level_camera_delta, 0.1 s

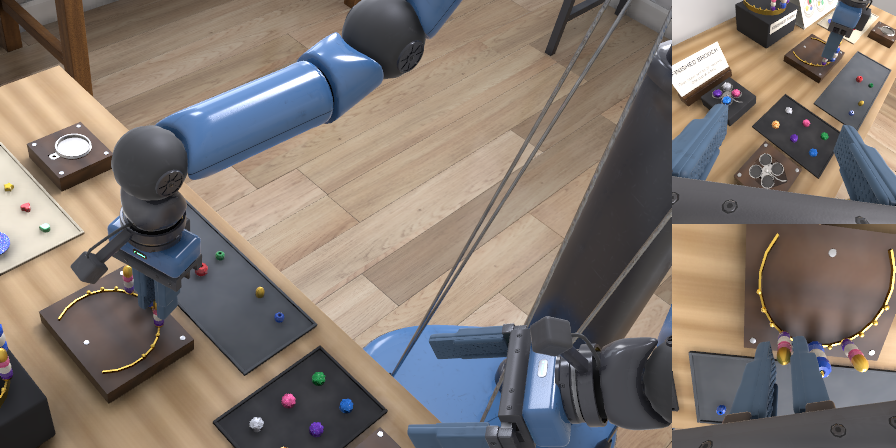R -117 787 604, 0 100 0, -87 0 49, 17. L 175 638 410, -82 53 23, 27 0 96, 94. Base. Camera 861, 9 72 69, 99 -12 0

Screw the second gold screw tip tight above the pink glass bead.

R500499500500446500500 L500500500 B500500500
